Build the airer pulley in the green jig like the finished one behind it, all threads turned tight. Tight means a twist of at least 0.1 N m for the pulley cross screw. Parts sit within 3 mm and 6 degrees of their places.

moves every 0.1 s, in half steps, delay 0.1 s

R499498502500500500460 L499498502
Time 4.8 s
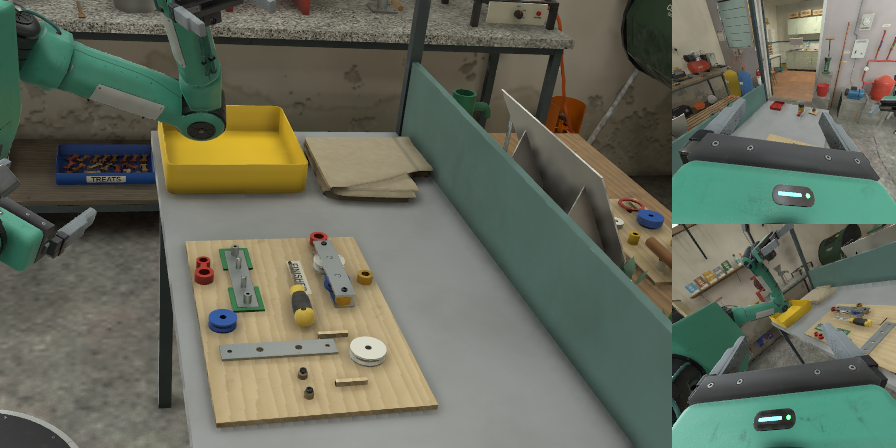C529 R425624482524507597591533475110e360697427 L473588564559507420421522443110e447663656

R510502508503500503460 L498492509
R529508518508500508460 L498480517
R548512527512498514472 L500468527
R563516538513498519500 L503458536
R573522546514498523500 L503456538
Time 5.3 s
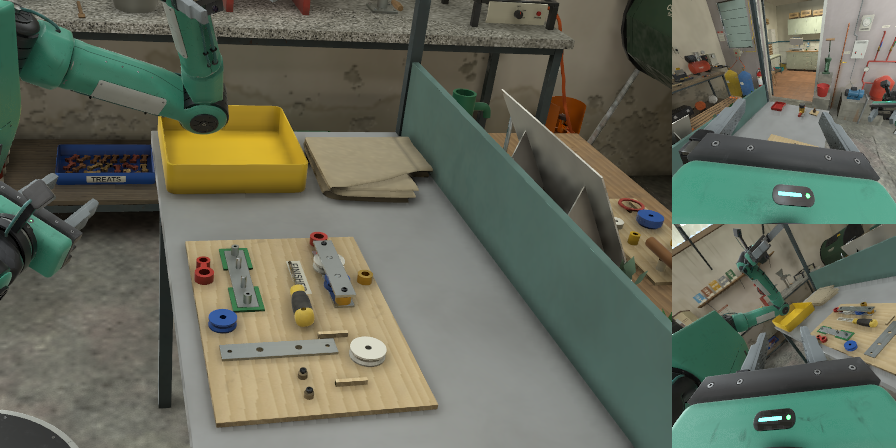C529 R435627488522501597587544479048e365698429 L474582569559507420421522443110e447658659

R579526553513498526500 L503456536
R578528559509496527500e557502523 L501462531
R577528561505496528500e564500525 L499472523
R574530566502496526500 L498482515
R571530569500494525500
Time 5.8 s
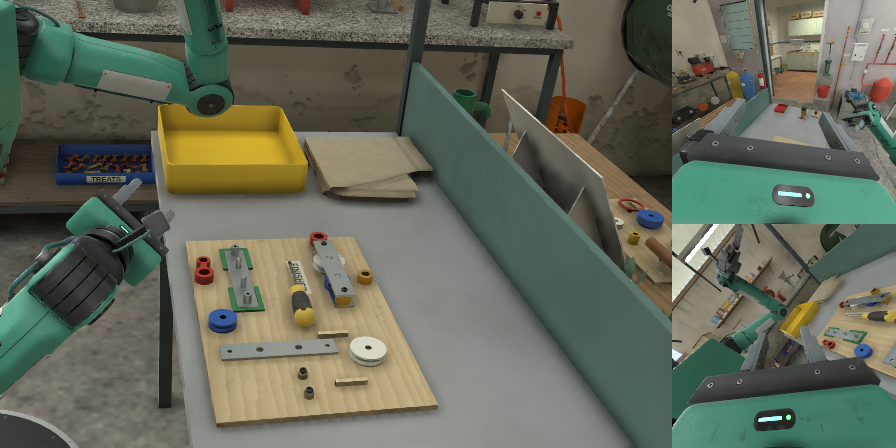C529 R457635504518499598574566487048e380698435 L475573577559507420421522443110e448651662

R569530569496494524500
R567532572491496523500 L498498500
R564534575489496523500
R560536576487496522500
R558538576482498519500e569476538
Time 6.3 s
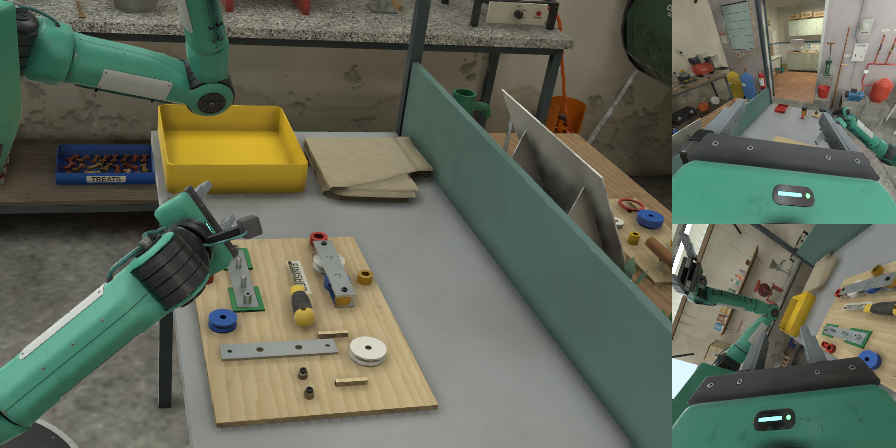C529 R475645525511510599559579485048e399693442 L475573577560507420421522443110e448651662

R558538576480498517500e570474542
R556540577477498516500
R554544577473500515500
R554546575470502512500
R553546573467502508500
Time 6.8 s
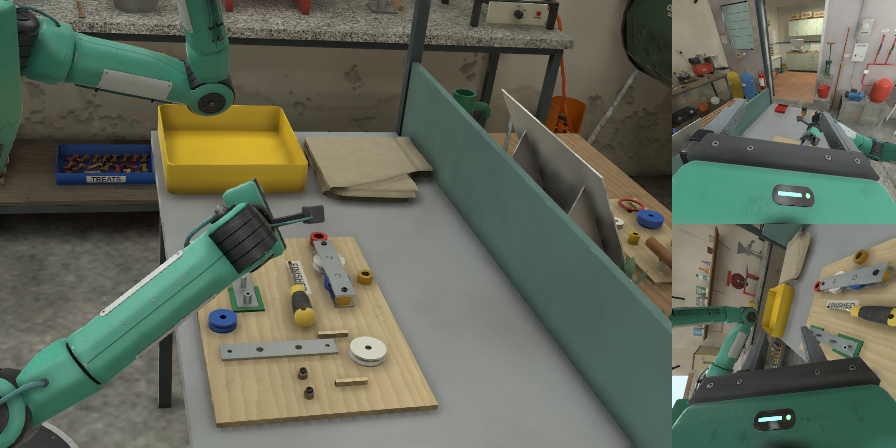C529 R491657546506534594548581467048e417684454 L475573577560507420421522443110e448651662

R554548569464504505500
R555550563462506503500
R553544555463508499500
R551536549464508495500e549452558
R549524541463510493500e547448558
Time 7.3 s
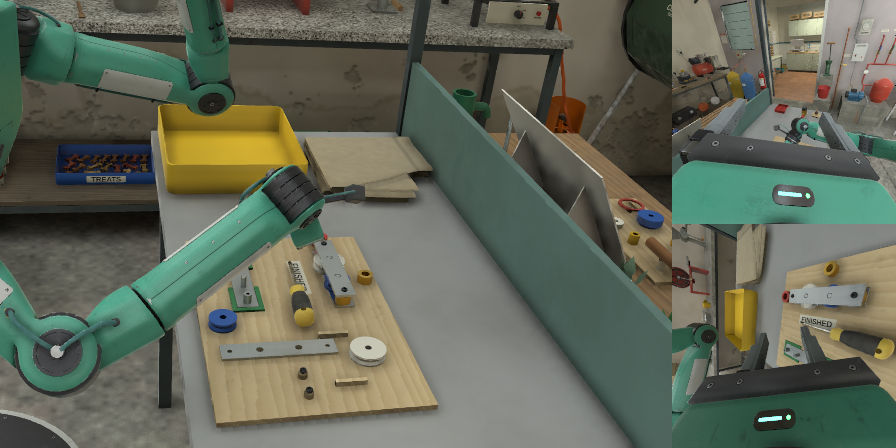C529 R506670564510563577545566440048e433671468 L475573577560507420421522443110e448651662

R550512535463510491500
R552512528464510488500
R551522524466512486500
R552528518467512483500
R551528514469512483500
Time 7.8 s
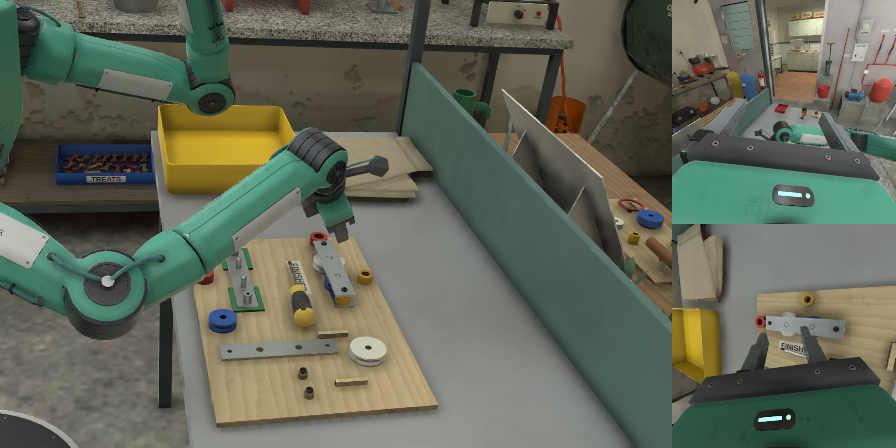C529 R520676572525583550544536418048e442657482 L475573577560507420421521443110e448651662

R552526510470512481500
R551524508472510478500
R547522505474510480500
R538518503479510483500
R529510501484506485500
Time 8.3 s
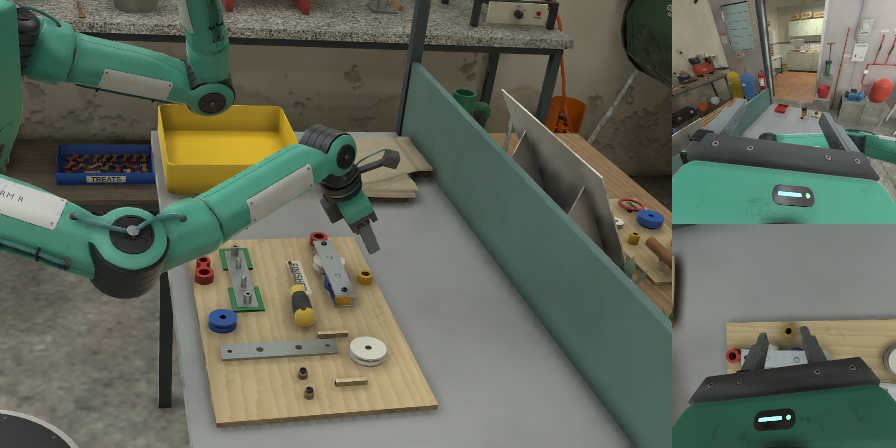C529 R533683575543586527540509409048e445650492 L475573577560507420421521443110e448651662

R518506500489504490500
R510512498494504493500
R502522500
R498526499
R498522499
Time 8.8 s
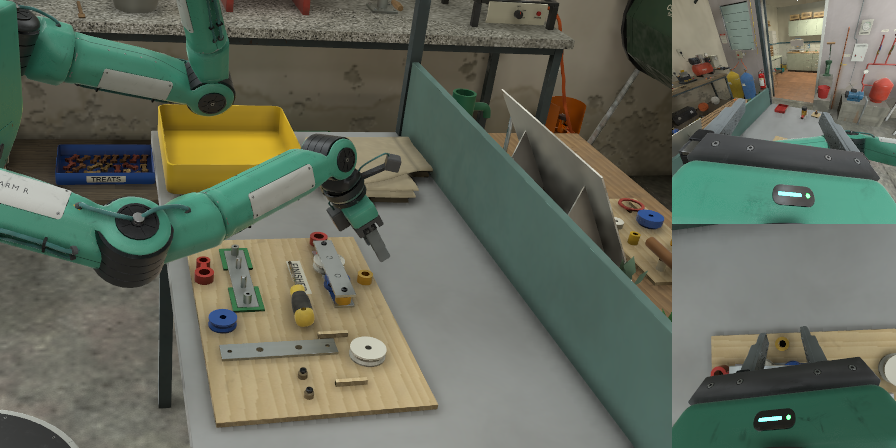C529 R537689576549585520537500407048e445650498 L475573577559507420421522443110e448651662

R498512499
hold
R497498497
R497498497
hold
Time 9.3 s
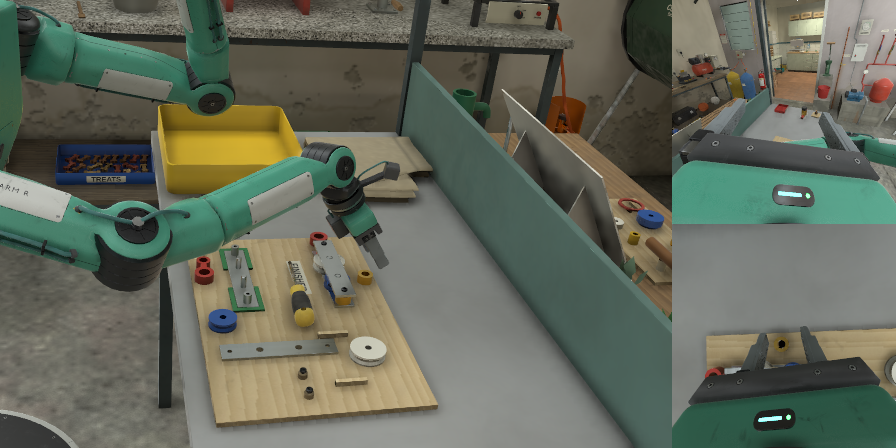C529 R537691575549585520537500407048e445651498 L475573577559507420421521443110e448651662

hold
L495498497
R495494497 L493496496
hold
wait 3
R493510504
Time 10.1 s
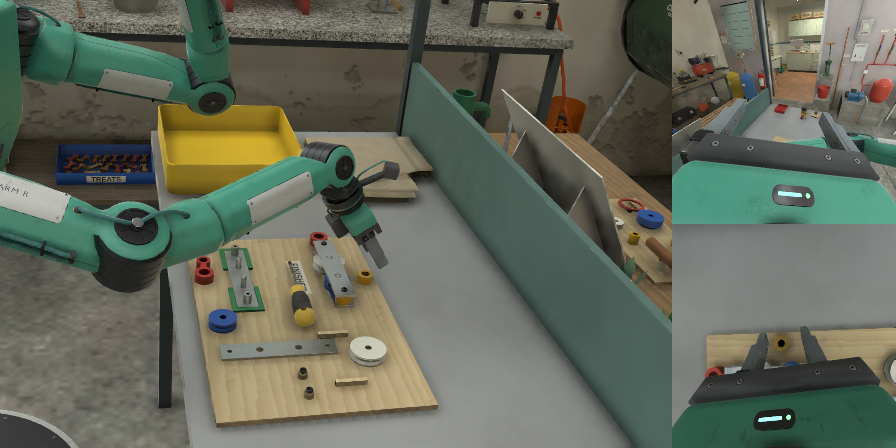C529 R537690575549585520537500407048e445651497 L474573577559507420421522443110e448651662

R487524507500498500500
R485536508
R489540507500498500500
R493536504
R494528501
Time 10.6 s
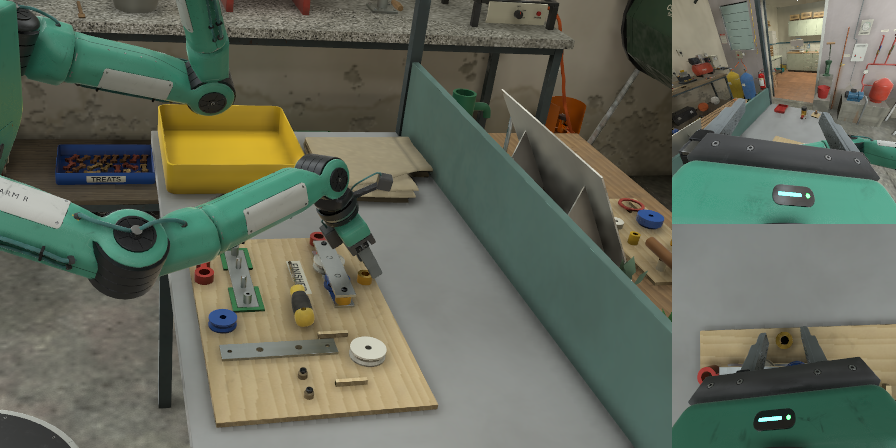C529 R535699578549585521539500408048e443655498 L474573577559507420421521443110e448651662

R496520499
R498510499
R497504497
hold
hold
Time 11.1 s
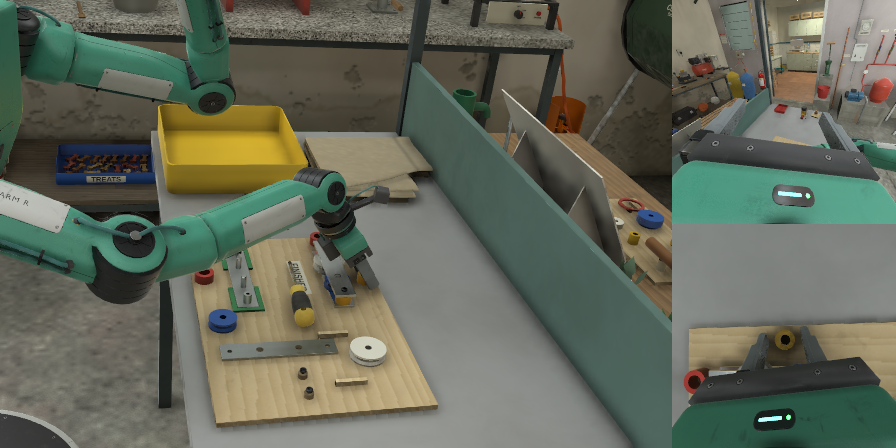C529 R535703578549585521539500408048e443657499 L474573577559507420421521443110e448651662

R498496499500500498460
R498496499500500498460
R498498499500500500464
R498498499
hold
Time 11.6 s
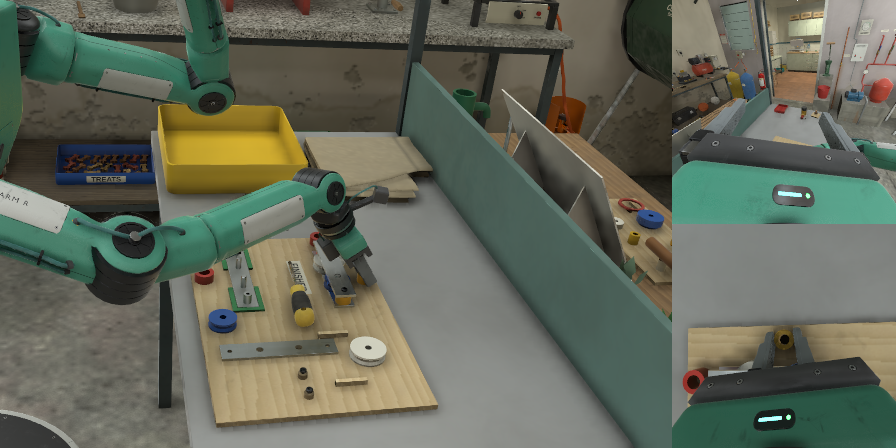C529 R535703578549585520539500408027e443657499 L474573577559507420421522443110e448651662

hold
R498486499
R498470499
R493452496500500502500e504488499
R484442492499500504500
R462442479497500505500
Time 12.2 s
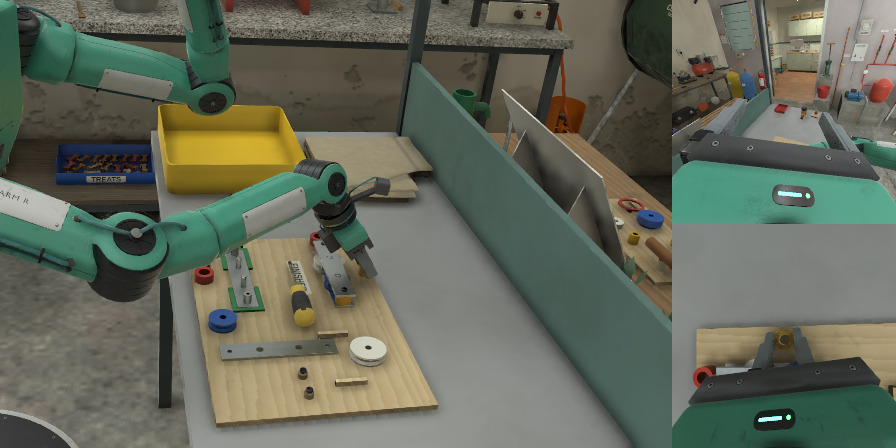C529 R534696577548585520539500408027e444654497 L474573577559507420421521443110e448651662

R440446467497500505500
R423466457498500507500
R416486453498500507500
R414498451498500507500
R412502452498500509500
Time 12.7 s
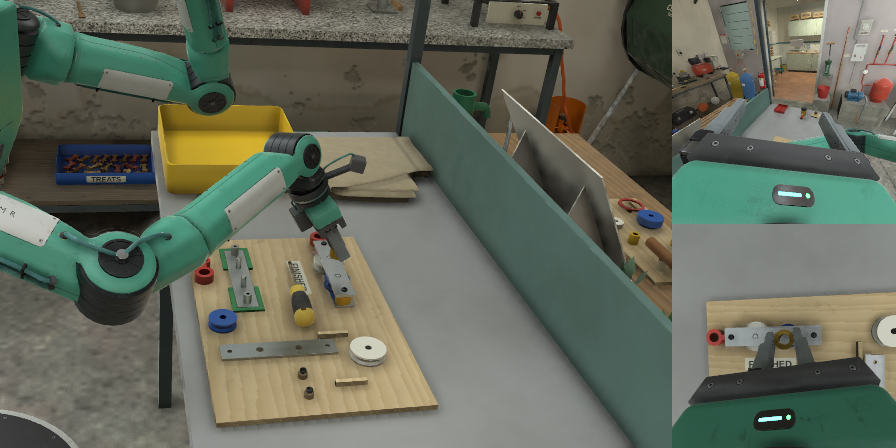C529 R516687567544588518539499408027e442657477 L474573577559507420421522443110e448651662

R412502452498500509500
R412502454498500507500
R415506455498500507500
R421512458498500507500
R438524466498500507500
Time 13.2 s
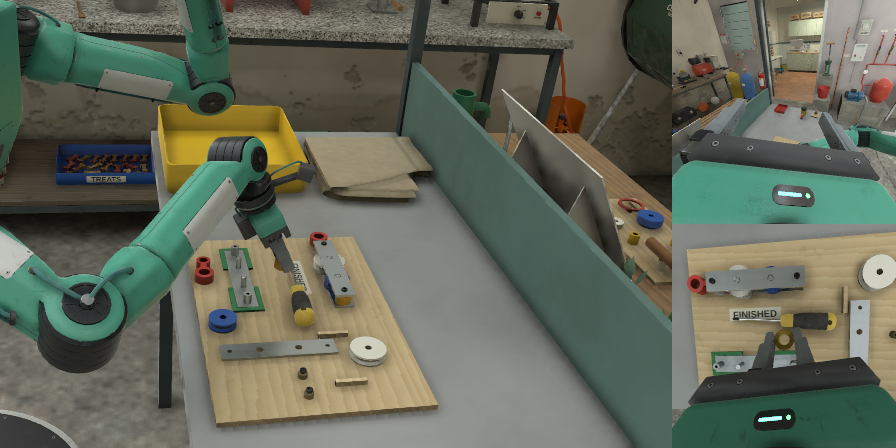C529 R493688554539591516539500408027e435662461 L474573577559507420421522443110e448651662

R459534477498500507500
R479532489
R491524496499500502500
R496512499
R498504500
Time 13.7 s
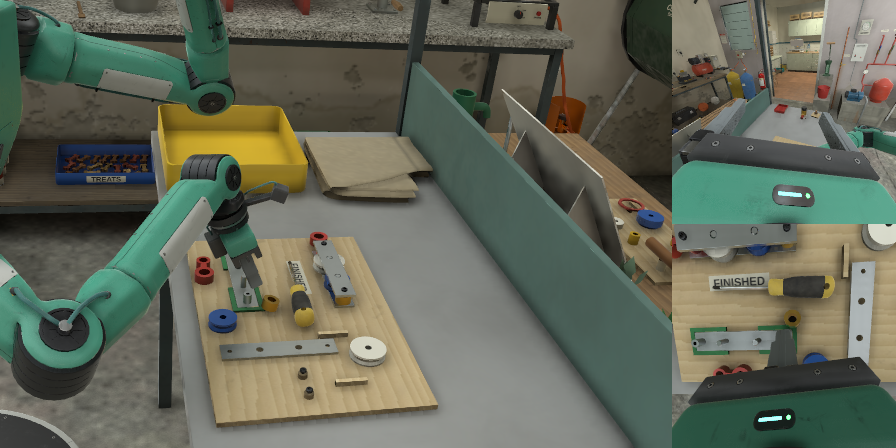C529 R486695549535592515539500408000e432665457 L474573577559507420421521443110e448651662

hold
R498498499500500500540
R505496497500502500540
R516492496500506502540
R523490494500510502500
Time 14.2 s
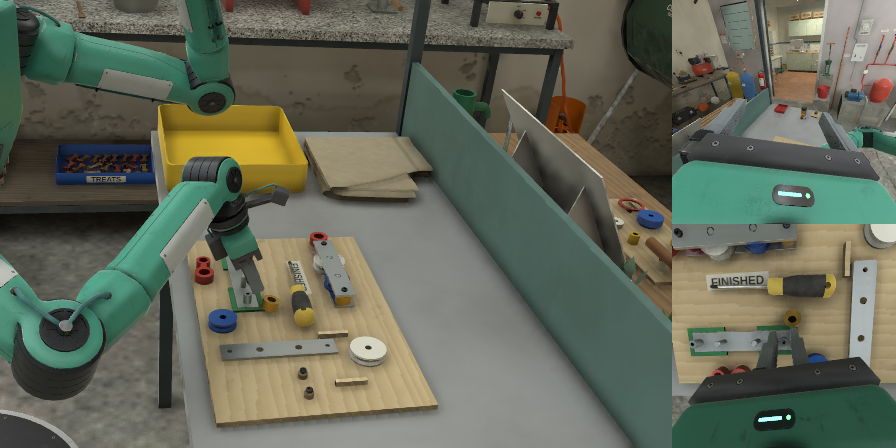C529 R487695549535593514538500407041e433665458 L474573577559507420421522443110e448651662

R528490495500512502500
R525490494501510504500
R517490496502508501500
R510494498
R501498498500502500500
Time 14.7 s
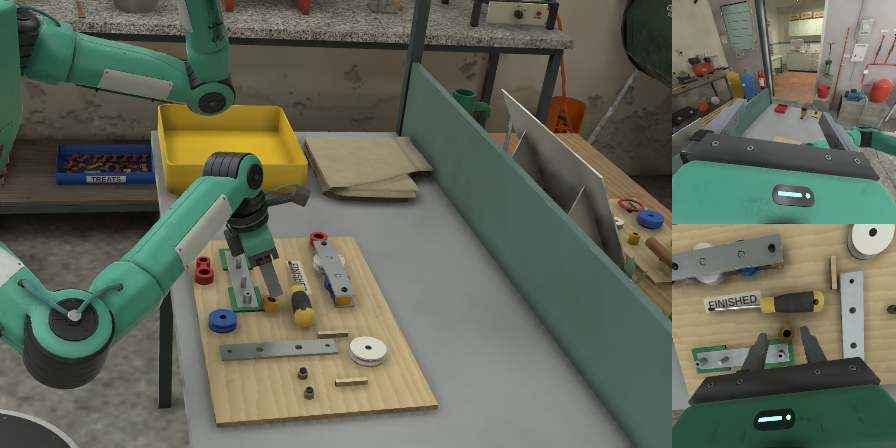C529 R494693548534593512529502404048e434663461 L474573577559507420421521443110e448651662

hold
hold
hold
hold
R500514498
R500532498
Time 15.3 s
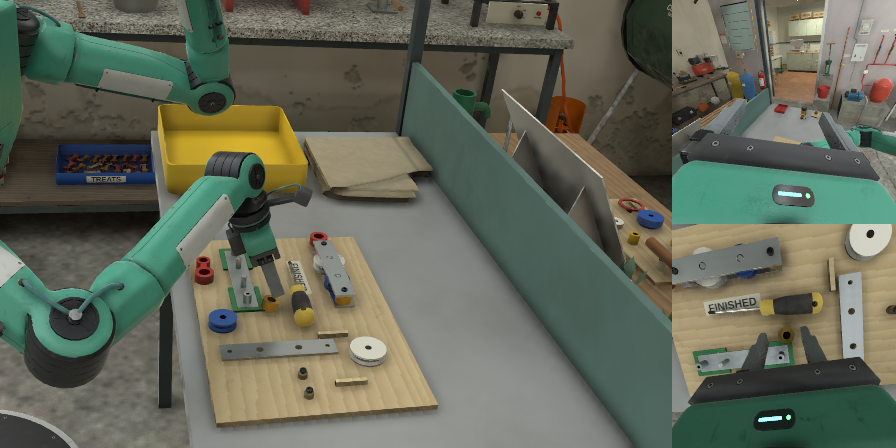C529 R494695548534593511529501404048e434664461 L474573577559507420421522443110e448651662

R498536499
R498530499
R500522498
R498516499
hold
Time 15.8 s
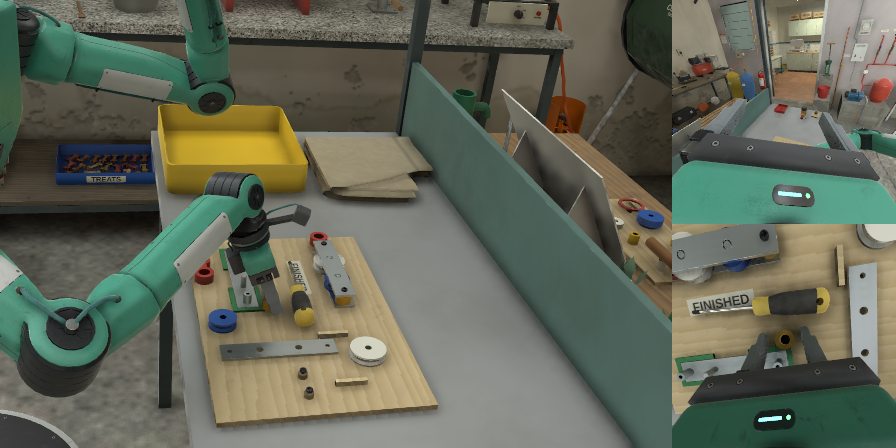C529 R494703548534593512529501404048e432667461 L474573577559507420421521443110e448651662

R498500499
R500498498500500500460
R500498498500500500460
R498496500500500500460
R498496500500500500473
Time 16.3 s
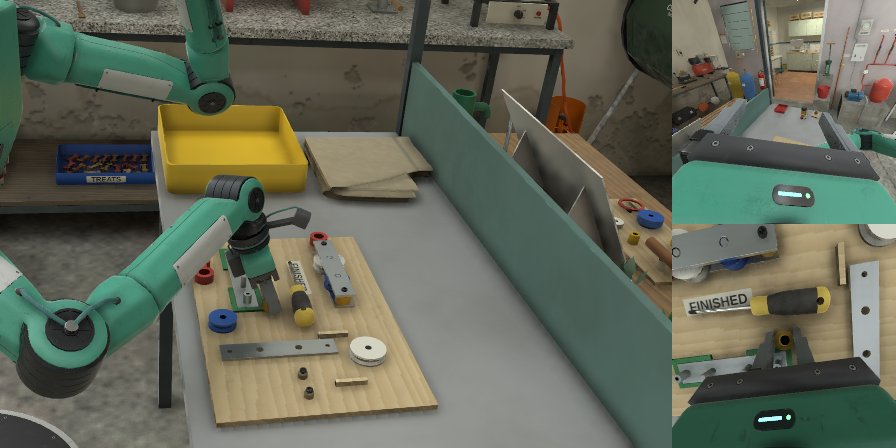C529 R494703548534593511529501404027e432667461 L474573577559507420421522443110e448651662

R498498499
hold
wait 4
R498488499
R498478499
R498472499
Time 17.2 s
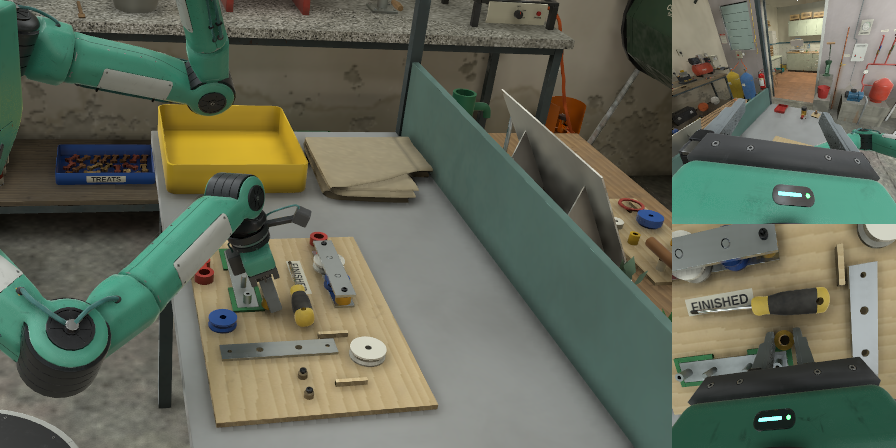C529 R494701548534593511529501404027e433666461 L474573577559507420421521443110e448651662

R496468501500500498500
R490464502
R482464502
R472476503501500498500
R466490504
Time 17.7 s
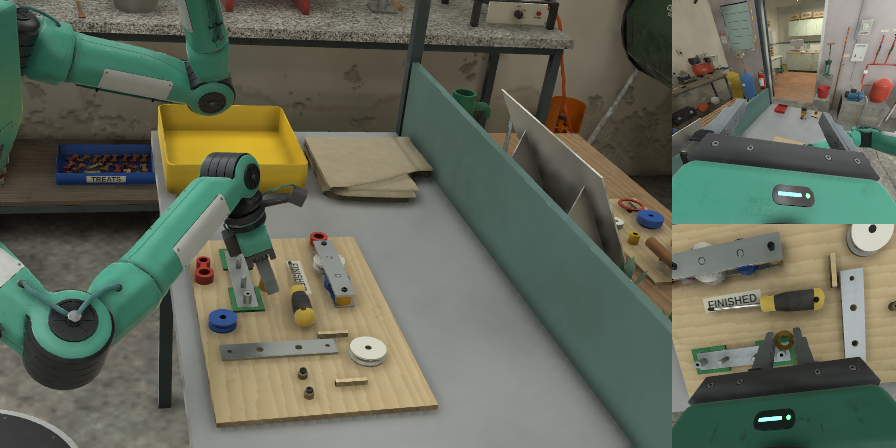C529 R490693549535593512529501404027e434664460 L474573577559507420421521443110e448651662

R466502504500500498500
R474506502
R484510502
R494512500
R498510499
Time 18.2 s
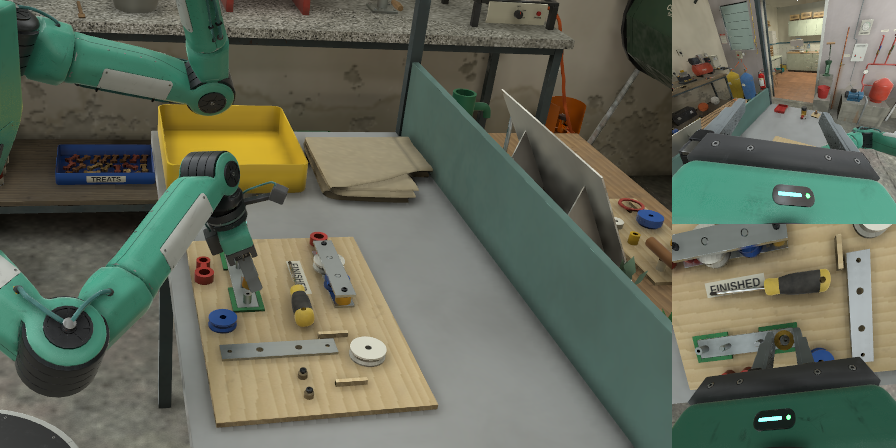C529 R485695550536593511529501404027e432666459 L474573577559507420421522443110e448651662

R498506499
hold
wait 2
R498500499
R500504500
R500506500
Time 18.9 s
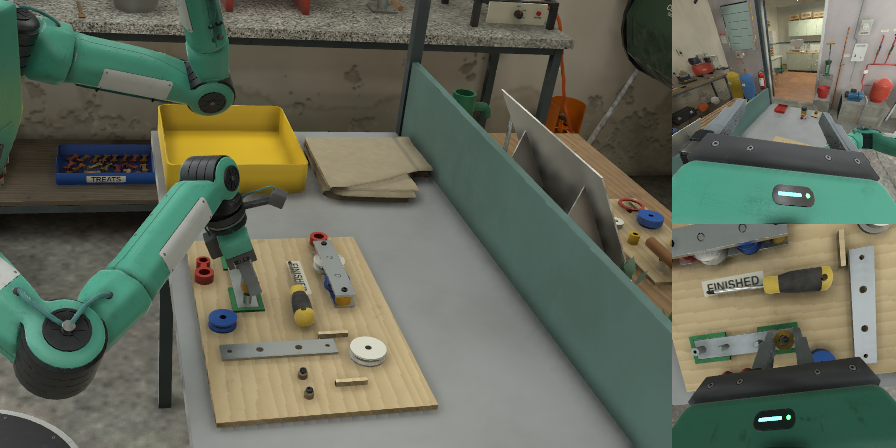C529 R485696550536593511529501404027e432666459 L474573577559507420421521443110e448651662

R498506499
R498504499501500498500
R495502497
R493500498500500498500
R493500498501500496500
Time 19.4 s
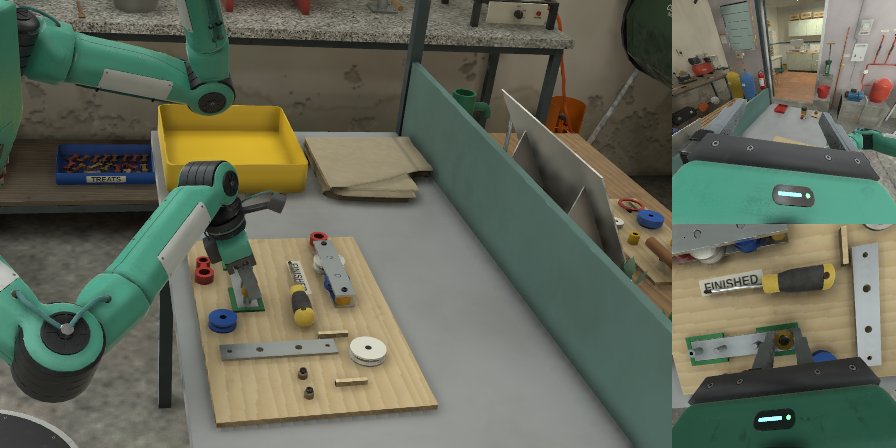C529 R485698550537592512529501404027e431667458 L474573577559507420421522443110e448651662

R493500498504500491500
R495500497505500486500
R496500499504500484500
R498502499502500485500
R498504499503500487500
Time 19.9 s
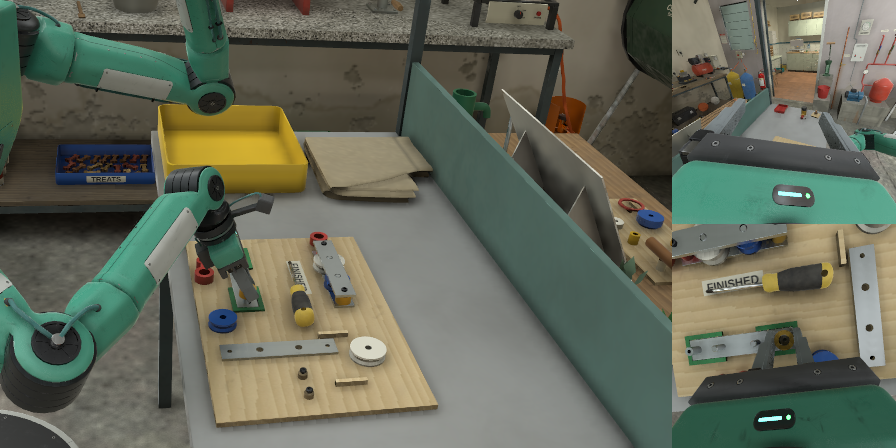C529 R484699550547587515529501404027e428670455 L474573577559507420421522443110e448651662

R500506500502500491500
R500508500501500496500
R500508500
R498508499
R498506499
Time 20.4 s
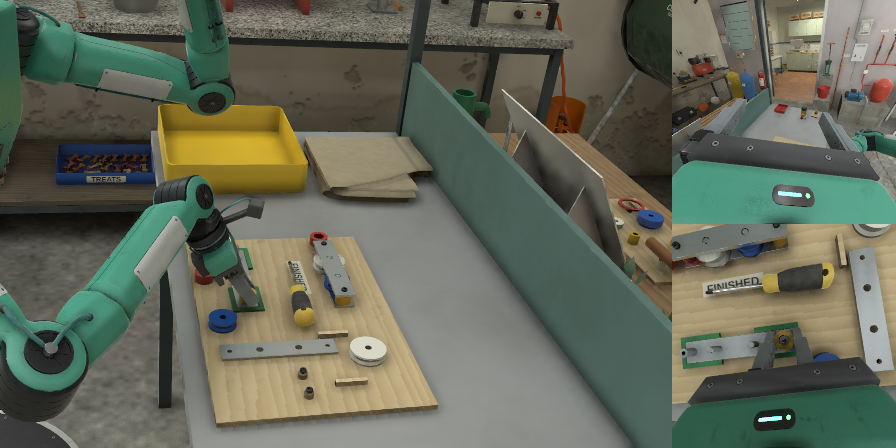C529 R484701550551584516529501404027e427672454 L474573577559507420421522443110e448651662

hold
R498500499
hold
hold
R498500499500500500510
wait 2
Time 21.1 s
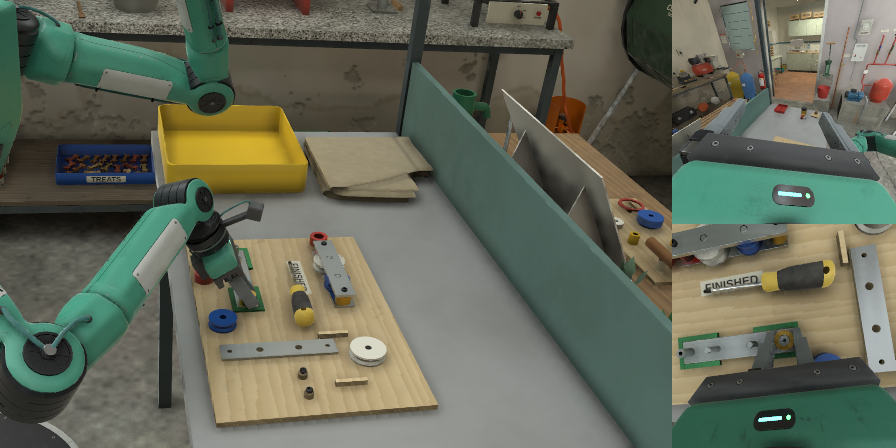C529 R484702550551584516529501404037e427672454 L474573577559507420421522443110e448651662

hold
R498490499
R498474499500498500500
R497452497500496502500
R494436491499494504500
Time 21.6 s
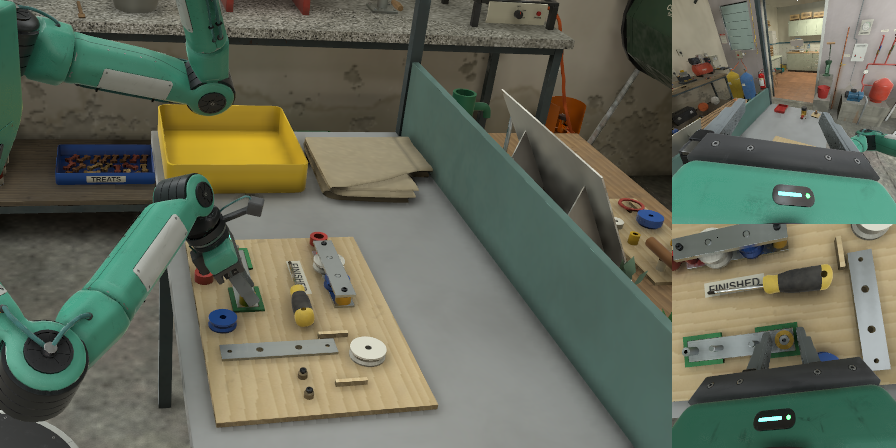C529 R484697549551585517530501405037e428670453 L474573577559507420421521443110e448651662

R482438469499492504529
R467454442499492502500
R462480429499494502500
R468506438499494504500
R477524458499494504500
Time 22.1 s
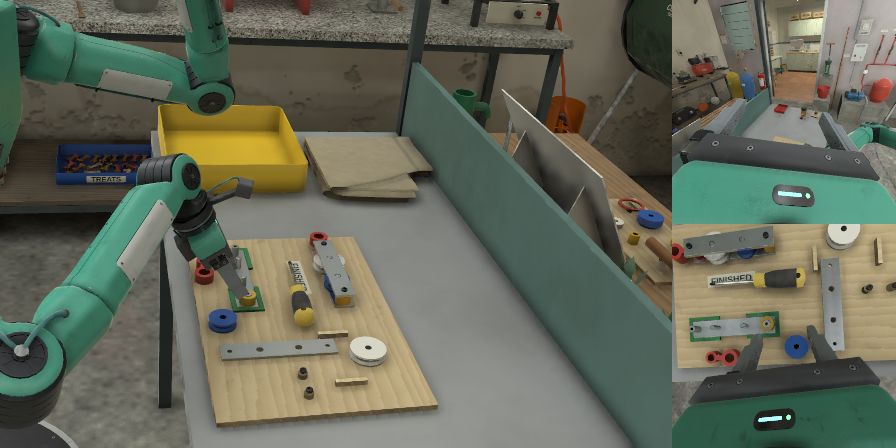C529 R477688535546587519536501407066e422665440 L474573577559507420421522443110e448651662

R489528482499494502500
R495520497
R498508500
hold
hold
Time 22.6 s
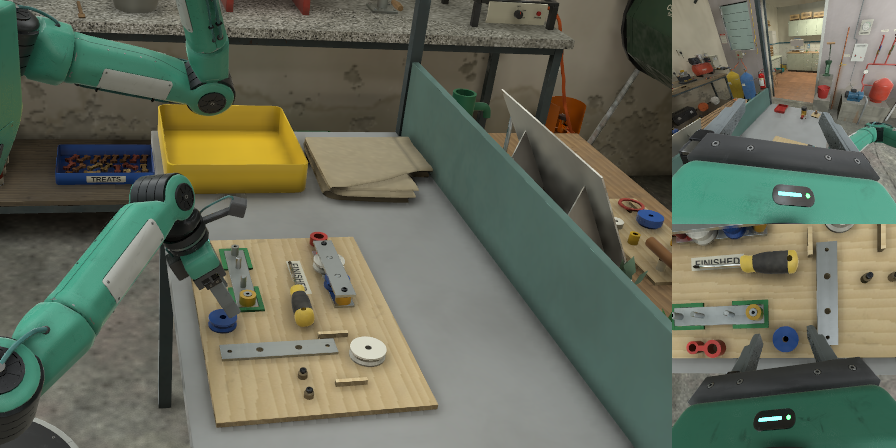C529 R476693533545587520539501408066e420666437 L474573577559507420421522443110e448651662

hold
hold
hold
R498500500
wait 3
R498516500
R498534500
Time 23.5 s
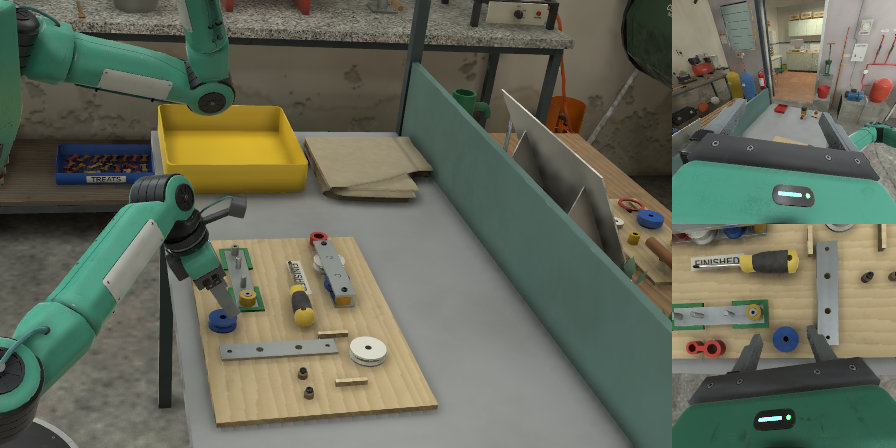C529 R476694533545587519539501408066e419667438 L474573577559507420421522443110e448651662

R498538500
R498534500
R498526500
R498516499
R498506499
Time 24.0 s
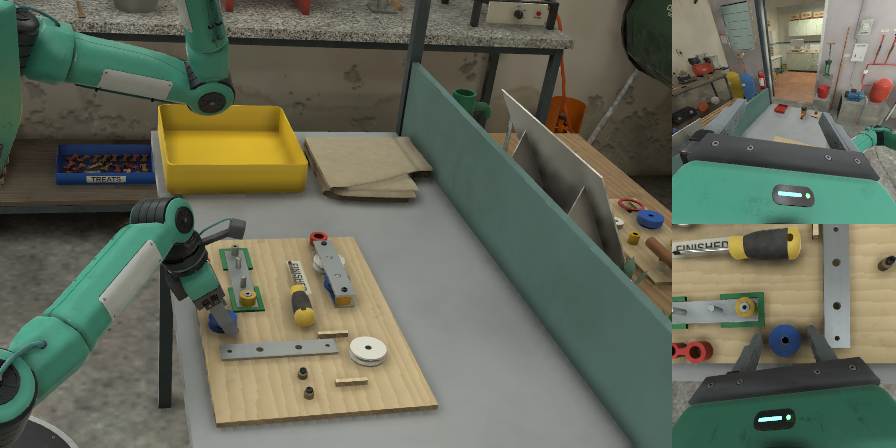C529 R476703534545587520539501408066e417671438 L474573577559507420421522443110e448651662

hold
hold
R498498500500500500460
R498498500500500500460
R498498499500500500460
R498498499500500500460
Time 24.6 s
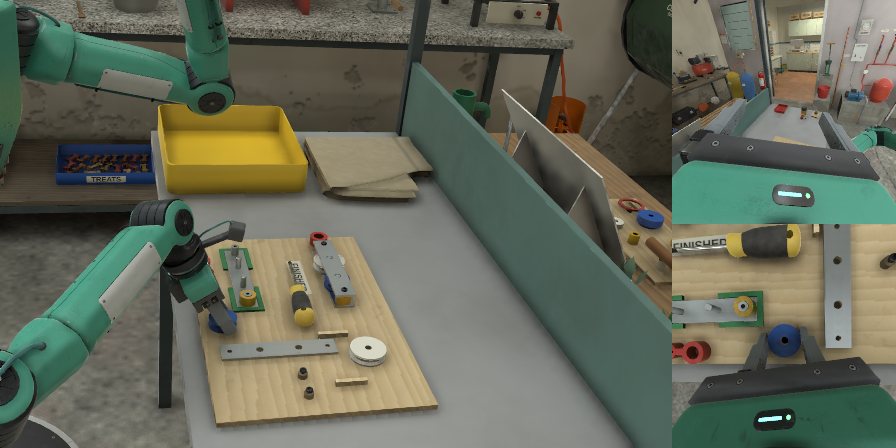C529 R476703534545587520539501408044e417671438 L474573577559507420421522443110e448651662

R498498500500500500490
R498498500500500500490
R498498500500500500490
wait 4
R498484499500498500500
R498468500500492500500
R500450506500484500500
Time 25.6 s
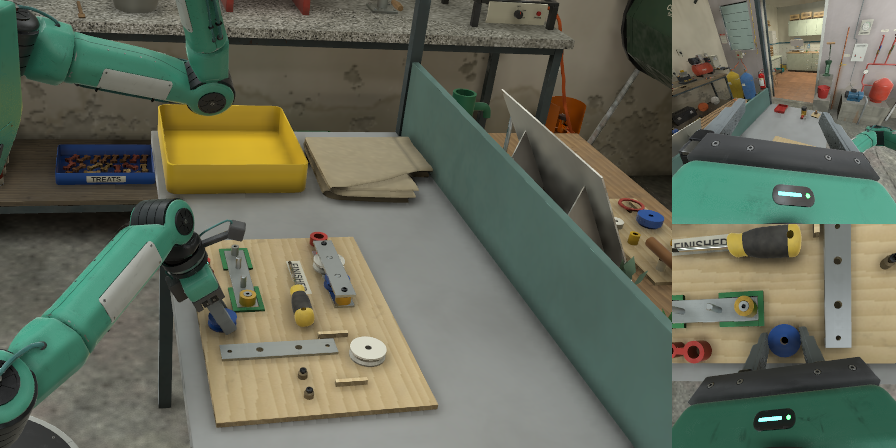C529 R476701534544587520540501408044e418669437 L474573577559507420421522443110e448651662

R500438518500478500500
R508440548500472500500
R513452579500468500500
R517474595500468500500
R517496595502468500500
